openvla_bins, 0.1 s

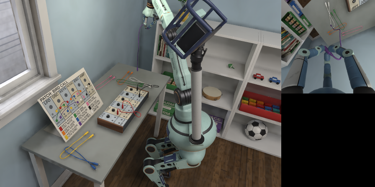R 43 -491 1663, -17 68 71, -98 -6 -18, 12, tips 0 -19 148, 11 2 146, -11 3 146. Base. Camera 1787, 7 -81 -58

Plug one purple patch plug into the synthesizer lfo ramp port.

121 132 117 128 124 125 0 128 128 128 128 128 128 128 128 128 128 128 128
